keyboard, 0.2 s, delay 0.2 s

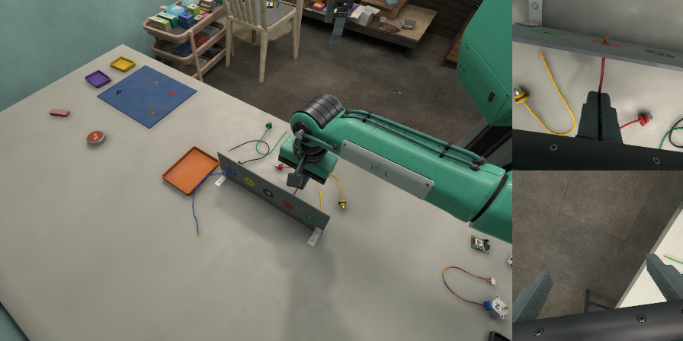R 201 364 716, 0 100 0, -3 0 -100, 110. L 99 529 326, -1 100 1, -82 -1 58, 2. Camera 589, -1 82 57, 100 1 0

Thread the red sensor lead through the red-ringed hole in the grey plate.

L> a7 r9 s13 x1
